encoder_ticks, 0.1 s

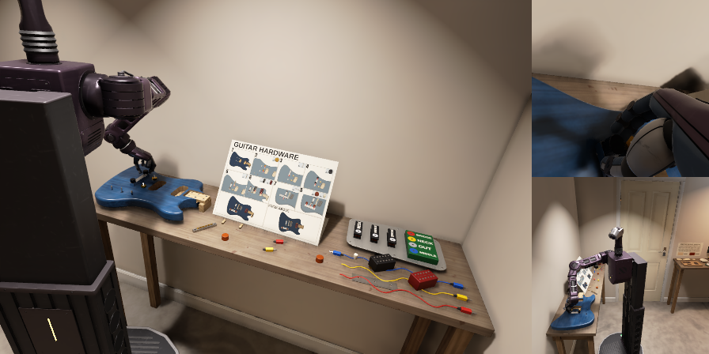R joints 85 -1 -133 82 75 -81 160, 473 -33 86, 0 0 -100, 38 -93 0, 25, tips 11 21 104, 20 59 105, 5 58 106, -9 36 48, -18 35 43. Torso joints 835. Base. Camera -690 -499 657, 90 -4 -44, -1 -100 7
3019,2037,537,2979,2897,1126,3864,25,11,21,104,20,59,105,5,58,106,-9,36,48,-18,35,43,835,0,0,2048

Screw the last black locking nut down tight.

3019,2037,537,2978,2898,1125,3863,29,12,18,105,20,60,105,5,60,106,-9,34,52,-18,34,47,835,0,0,2048
